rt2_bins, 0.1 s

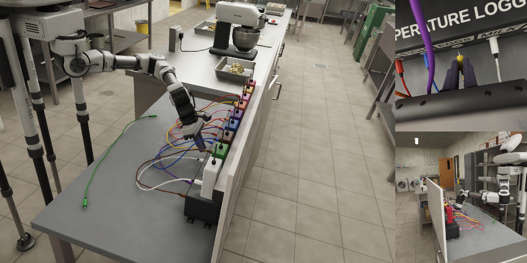R 790 8 48, 47 1 -88, 0 -100 -1, 10. Base. Camera 1002 -885 717, -22 81 -55, 95 31 9

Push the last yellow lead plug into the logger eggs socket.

0 130 128 129 128 128 128 254 128 128 128
